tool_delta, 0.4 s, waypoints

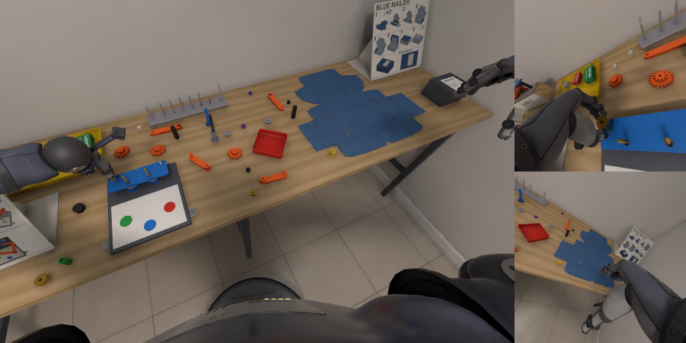R 429 266 320, 0 100 0, -14 0 99, 96, tips 15 -12 123, 21 106 124, 4 106 125, -13 107 122, -28 104 102. L -445 523 346, 0 100 0, 72 0 -70, 20, tips 14 -27 125, 23 -62 125, 6 -62 125, -10 -43 56, -22 -42 51. Base. Camera 1394, 0 83 56, 100 0 0

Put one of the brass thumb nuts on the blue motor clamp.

R500500500t500500500 L500500505500500500485t502485496i499507498m500506497r500501500l501501501 B500500500
